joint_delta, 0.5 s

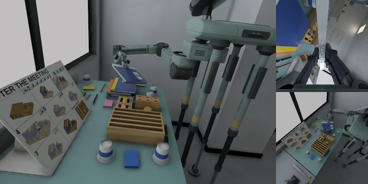R joints 80 100 -96 97 -5 95 147, 585 -58 967, -37 90 -24, -47 4 88, 16. Torso joints 585. Base. Camera 460 983 1269, 1 -91 -41, -99 -6 10

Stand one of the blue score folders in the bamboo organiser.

R352528602538452526404493 B500500500
